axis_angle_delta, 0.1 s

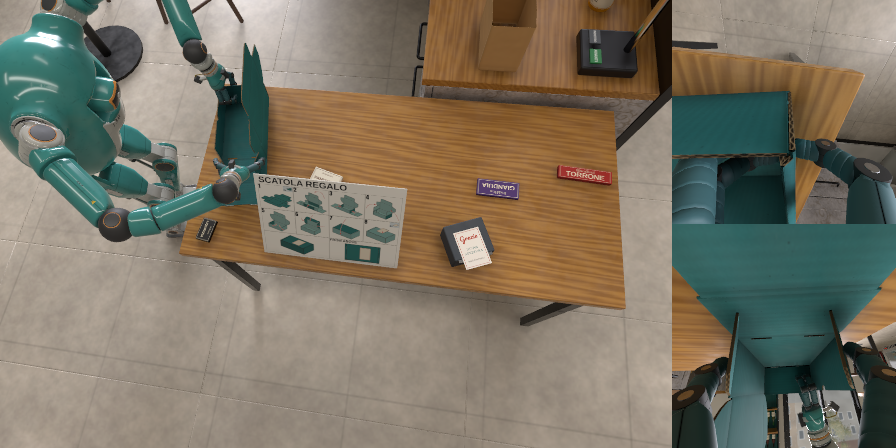R 556 -202 55, 0 74 -67, -100 1 1, 126, tips 0 -68 146, 12 71 146, -12 85 140. L 518 74 34, 24 -4 -97, 14 99 -1, 11, tips 0 16 128, 12 -14 130, -12 -11 130. Base. Camera 943 -912 1364, -6 34 -94, 100 -5 -8

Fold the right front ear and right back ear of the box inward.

right position: 0.0 0.0 0.0; rotation: 0.26 0.77 -0.59 0.1; gripper: 12.0; thumb: 0.0 0.6 0.1; index: 0.0 -0.3 0.2; middle: 0.0 -0.1 0.0
left position: 0.0 -0.1 -0.1; rotation: -0.37 0.00 -0.93 0.4; gripper: 0.1; thumb: 0.0 -1.3 -0.5; index: 0.0 0.8 -0.4; middle: 0.0 1.7 -1.2
